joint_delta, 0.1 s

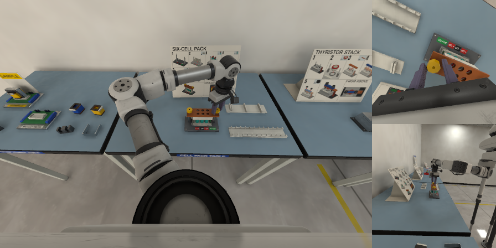R joints -35 95 86 108 83 92 71, 689 -157 936, 0 0 -100, -58 81 0, 37. Torso joints 625. Base. Head 0 53. Camera 244 0 1409, 60 0 -80, 0 -100 0

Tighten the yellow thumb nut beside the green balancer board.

R498514510501491485212500 E500499
